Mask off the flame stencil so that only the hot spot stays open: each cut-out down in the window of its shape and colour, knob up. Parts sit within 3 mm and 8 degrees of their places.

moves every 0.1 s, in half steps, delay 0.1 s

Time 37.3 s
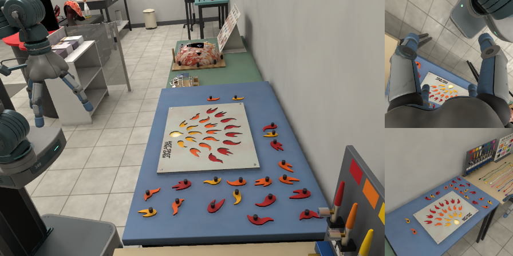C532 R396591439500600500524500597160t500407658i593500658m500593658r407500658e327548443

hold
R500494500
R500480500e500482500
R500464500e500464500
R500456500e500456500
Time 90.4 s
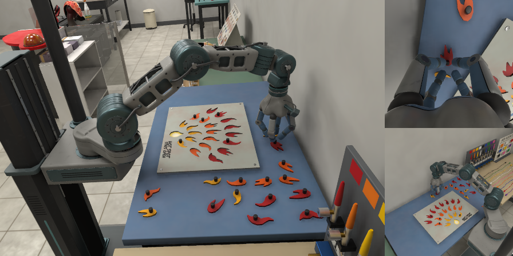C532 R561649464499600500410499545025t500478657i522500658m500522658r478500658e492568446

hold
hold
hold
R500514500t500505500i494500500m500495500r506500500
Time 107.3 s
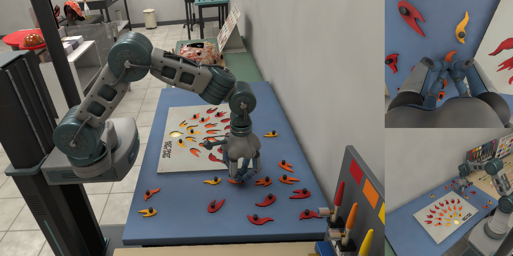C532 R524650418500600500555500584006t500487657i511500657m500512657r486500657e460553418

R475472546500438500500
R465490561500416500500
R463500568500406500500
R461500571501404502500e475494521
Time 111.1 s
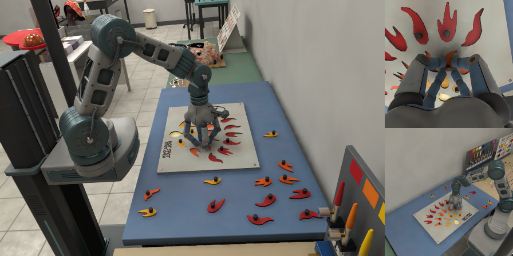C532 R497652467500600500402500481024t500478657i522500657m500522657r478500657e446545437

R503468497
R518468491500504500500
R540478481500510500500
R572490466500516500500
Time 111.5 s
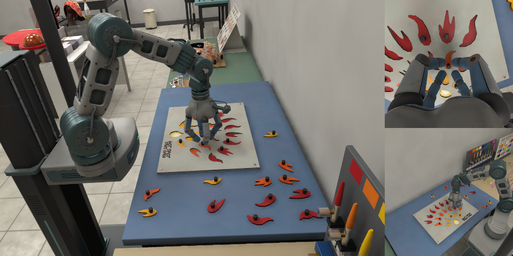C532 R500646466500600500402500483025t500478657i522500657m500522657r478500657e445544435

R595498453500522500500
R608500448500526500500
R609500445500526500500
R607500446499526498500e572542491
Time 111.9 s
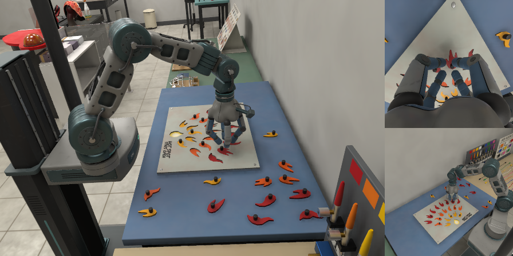C532 R520645456499600500400499499025t500478657i522500657m500522657r478500657e457548434

R607500446499526498500
R607500446499524498500
R608502448499524498500
R603508451499524498500
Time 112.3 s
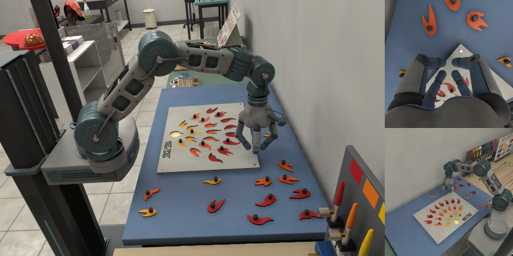C532 R543645444499600500402499518025t500478657i522500657m500522657r478500657e474557432

R592514456499522498500
R566518469499516498500
R540516481
R518508491497504497500
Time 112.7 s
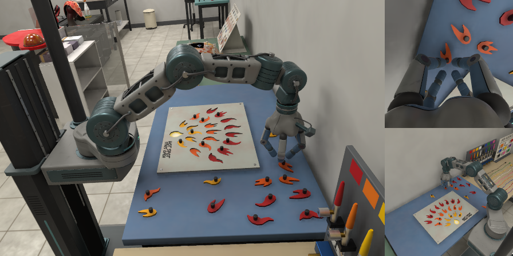C532 R560648435499600501405499531025t500478657i522500657m500522657r478500657e489567431

hold
R499500502499500498500
hold
R500500500
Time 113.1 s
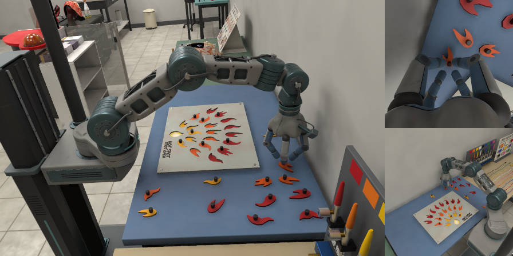C532 R561649435500600500405500532025t500478657i522500657m500522657r478500657e491568431

R501502502t500504500i495500500m500496500r504500500
R500514500
R498526501i495500500m500496500r504500500
R498526499t500504500i495500500m500496500r504500500
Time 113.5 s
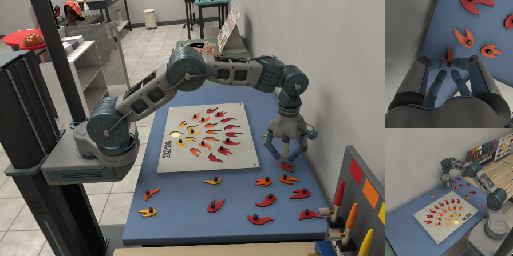C532 R561651435500600500405500532019t500481657i519500658m500519657r481500657e491569431

R500516500t500504500i495500500m500496500r504500500
Rt500504500i495500500m500496500r504500500
Rt500504500i495500500m500496500r505500500
Rt500504500i495500500m500496500r505500500
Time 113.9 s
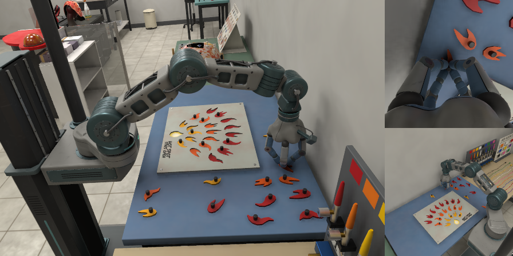C532 R561654435500600500405500532010t500486657i514500658m500515657r485500658e491570431

Rt500499500i500500499m500498500r499500500
Rt500503498i493500496m500494497r506500497
Rt500507495i487500492m500488493r513500492
Rt500511494i482500490m500484490r518500490
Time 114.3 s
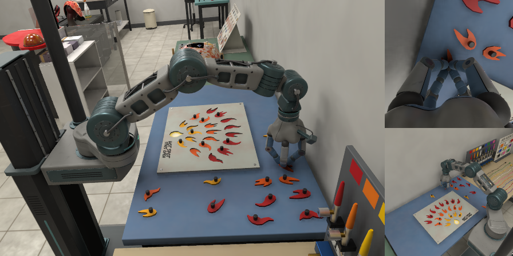C532 R561654435500600500405500532008t500486657i513500658m500514657r485500658e491570431

hold
Rm500486492r516500491
Ri484500491
R500498500
R498484501
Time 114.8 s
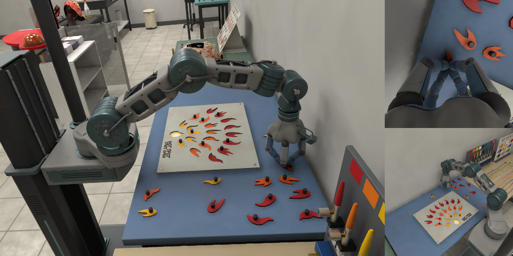C532 R561654435500600500405500532006t500487656i512500657m500513657r486500657e491570431

R496470501
R479460508e477478498
R455460517e455468496
R420472526500502500500
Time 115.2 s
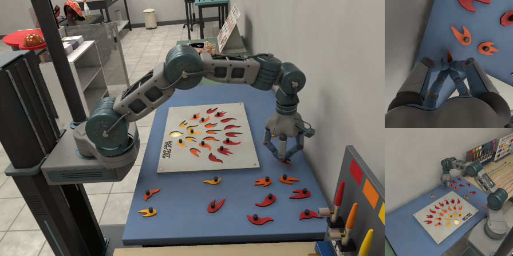C532 R558647436501600500405501532006t500487656i512500657m500513657r486500657e489567431

R392488536501504502500
R379498542501504502500
R377500542501504502500
R377500542501504502500
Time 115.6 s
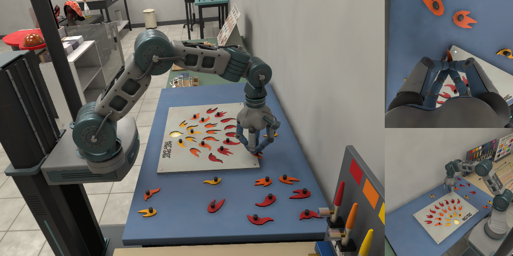C532 R535645444501600500406501535006t500488656i512500657m500513657r486500657e471555430

R377500542501504502500
R377500542501504502500
R379500542501504502500
R386500539501504502500
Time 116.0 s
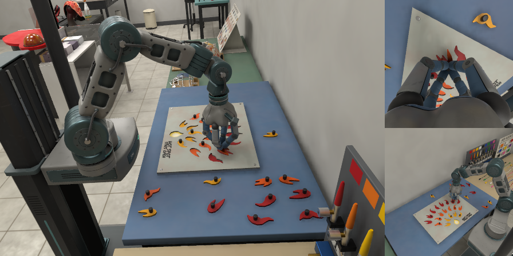C532 R509645453501600499407501538006t500488656i512500657m500513657r486500657e452545431

R397502534501504504500e431484496
R424508527
R453512517
R481510507501500502500
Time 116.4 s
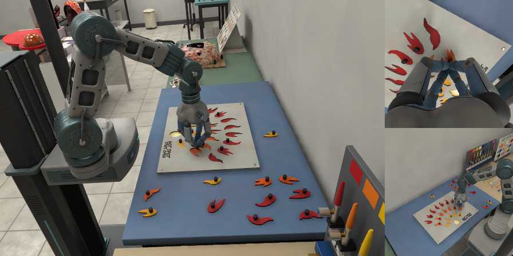C532 R490646459501600500408501540006t500488656i512500657m500513657r486500657e437541431

hold
hold
hold
R501510502
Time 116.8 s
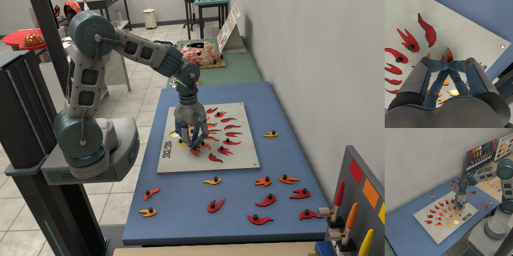C532 R488647460500600500408500540006t500488656i512500657m500513657r486500657e436541431

R498520501
R500522500
R500516500
R500512500
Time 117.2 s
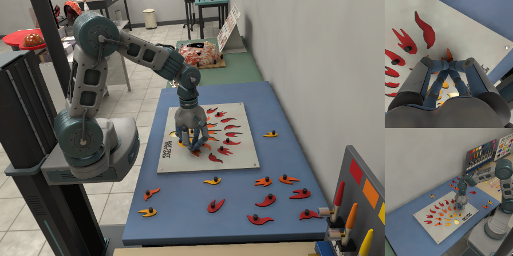C532 R488650460500600500408500540006t500488656i512500657m500513657r486500657e438542432

R500508500
hold
R500502500t500509496i484499491r517499490
hold
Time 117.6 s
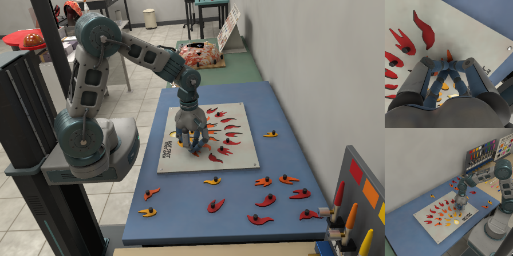C532 R488652460500600500408500540006t500488656i512500657m500513657r486500657e439542432

hold
Rt500506497i488499494m500489494r513499493
Rt500502499i496500498m500496498r504500498
Rt500499500i501500500m500501500r499500500
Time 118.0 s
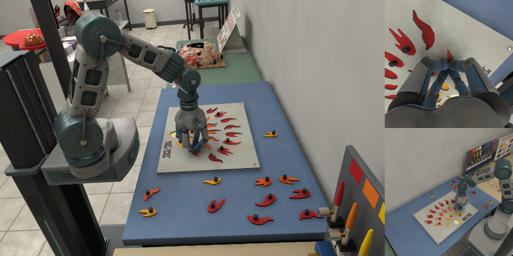C532 R488652460500600500408500540006t500487657i512500657m500513657r486500657e439542432

Rt500497500i503500500m500503500r497500500
Rt500495500i505500500m500505500r495500500
Rt500492500i510500500m500508500r492500500
Ri508500500m500506500r494500500
Ri505500500
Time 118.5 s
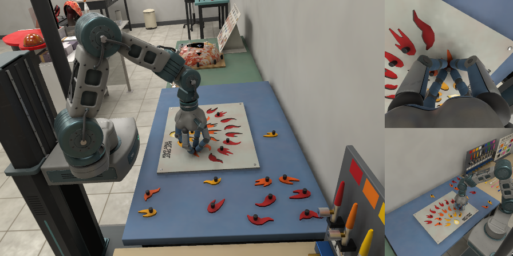C532 R488652460500600500408500540022t500479657i520500657m500520657r479500657e439542432

R500496500r499500500
R500482500
R501468498500504500500
R507468488500520500500
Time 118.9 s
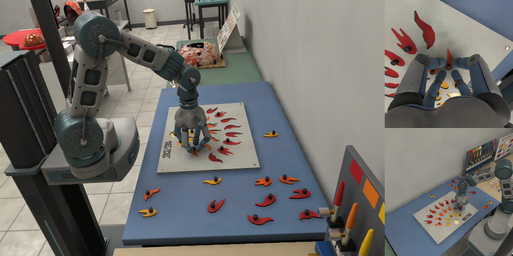C532 R488649460500600500408500540025t500478657i522500657m500522657r478500657e438542432

R513478472500540500500
R523488448500570500500
R530496429500598500500
R534500420500610500500
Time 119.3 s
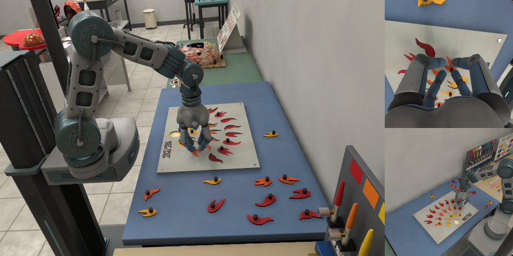C532 R493645449500600500439500579025t500478657i522500657m500522657r478500657e436541427

R536500420500610500500
R536500420500610500500e515514477
R535502422500610500500e515518477
R531508425498604501500
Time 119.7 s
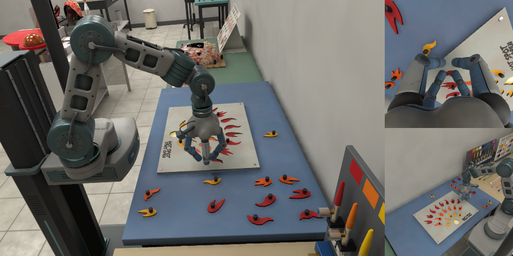C532 R501645432500600501517499599025t500478657i522500657m500522657r478500657e439543422

R530514434498594501500
R524516452499568498500
R512514470499542498500
R505510486
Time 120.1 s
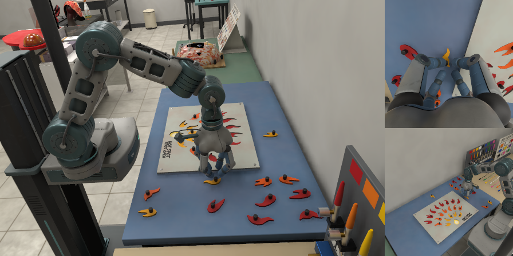C532 R505648422500600500562500578025t500478657i522500657m500522657r478500657e443545419

R501504498500504500500
hold
hold
R500514500t500504500i495500500m500496500r504500500
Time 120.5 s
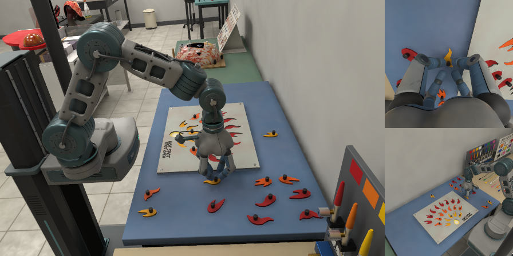C532 R505649421500600500566500575025t500478657i522500657m500522657r478500657e444546418

R500526500
R499524498i495500500r504500500
R499514498t500504500i495500500m500496500r504500500
R500506500t500504500i495500500r504500500
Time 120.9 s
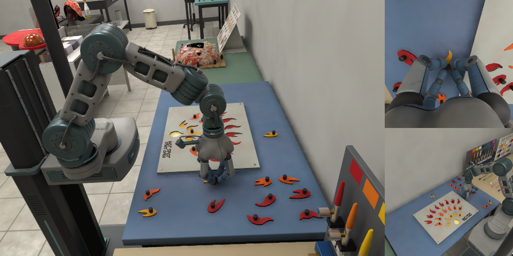C532 R505653420500600500566500575017t500482657i517500657m500518657r482500657e446547418

Ri495500500m500496500r504500500
Rt500504500i495500500m500496500r505500500
Rt500504501i495500500r505500500
Rt500500501i500500499m500496501r499500500
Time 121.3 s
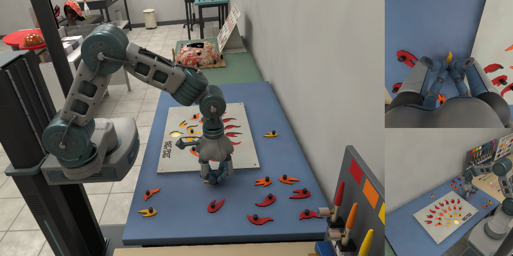C532 R505654421500600500566500575009t500486657i513500658m500514657r485500658e446547418

Rt500502498i494500497m500496498r505500497
Rt500506495i488500493m500490494r512500493
Rt500511493i482500490m500485490r518500490
hold
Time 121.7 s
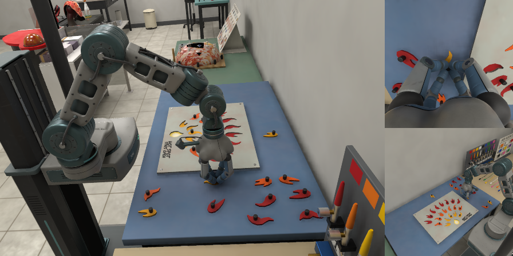C532 R505654421500600500566500575007t500487657i512500658m500513657r486500657e446547418

Rt500509495
R500498500
R500484500
R499470502500504500500
R495460520500520500500
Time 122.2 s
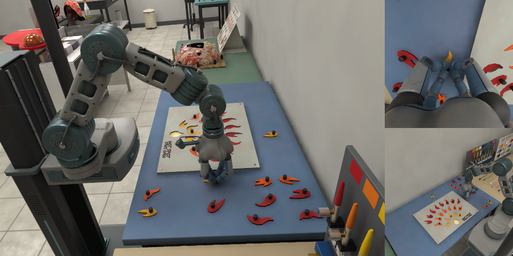C532 R505652420500600500566500575006t500487656i511500657m500512656r486500657e445547418

R491460542498540501500
R483474573498568501500
R475490596500594500500e484492531
R471498607500606500500e485500535
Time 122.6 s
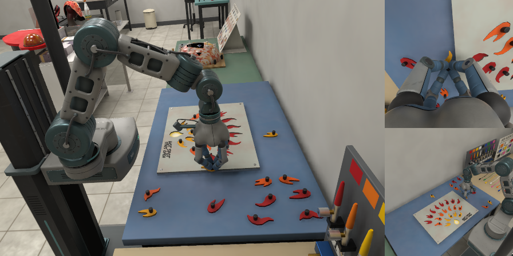C532 R503645429500600500585500552006t500487656i511500657m500512656r486500657e441543422

R470500610500610500500
R472500611502610499500
R472500611502610499500
R470500610502610499500
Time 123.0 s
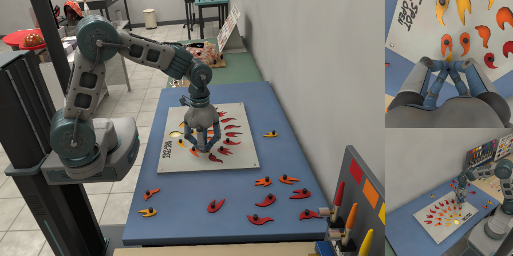C532 R497645453500600499597499475006t500487656i511500657m500512656r486500657e439543430

R470500610502608499500
R472500609502608501500e508514543
R471500607502608501500e515514546
R472500601500604500500
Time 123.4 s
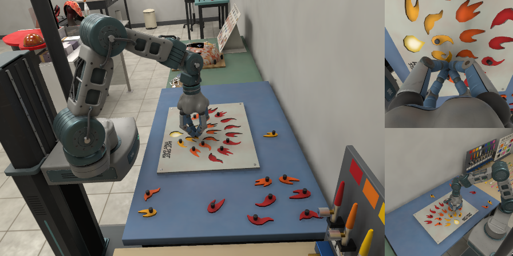C532 R491645477500600500549500413006t500487656i511500657m500512656r486500657e440544439

R478502593500594500500
R483508567500568500500
R490512538502540499500
R497508518502518499500
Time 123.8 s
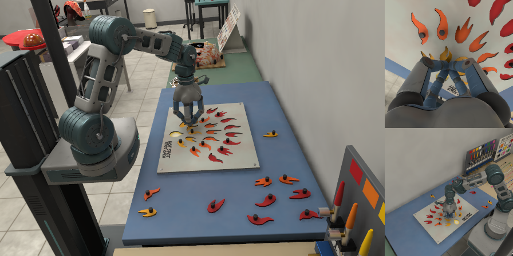C532 R486645496500600499486499401006t500487656i511500657m500512656r486500657e444547448

hold
R500500500
hold
R499502498
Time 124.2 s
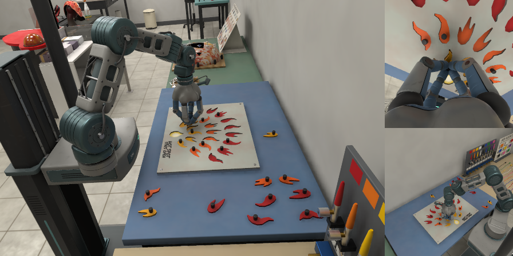C532 R485647498500600500478500403006t500487656i511500657m500512656r486500657e444548449

R499510498
R498518499
R498520499
R500516500
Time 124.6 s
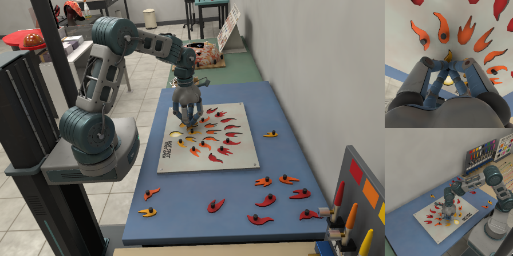C532 R485649498500600500478500402006t500487656i511500657m500512656r486500657e444548450

R500512500
R500510500
hold
hold
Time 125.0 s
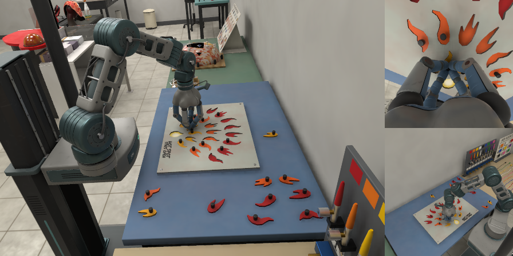C532 R485652498500600500478500402006t500487656i511500657m500512656r486500657e445549450

hold
Rt500504498i491500496m500493496r508500496
Rt500499500i499500500m500499500r499500500
Rt500498500i502500500m500502500r498500500
Rt500496500i504500500m500504500r496500500
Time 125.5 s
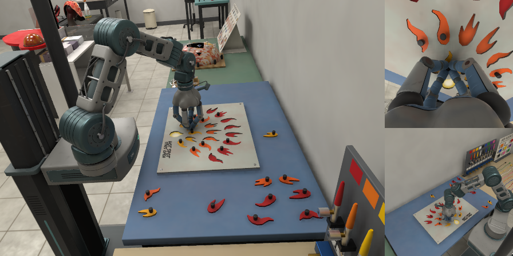C532 R485652498500600500478500402007t500486656i512500658m500513657r486500657e445549450

Rt500493500i510500499m500507500r494500500
Rt500493501i510500500m500508501r494500500
Rt500496501i507500500m500506501
hold
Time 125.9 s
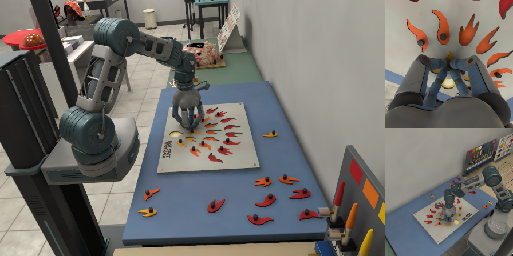C532 R485652498500600500478500402020t500480657i519500657m500519657r480500657e445549450

R500490500
R500474500
R512468497500492500500
R529474494500476500500
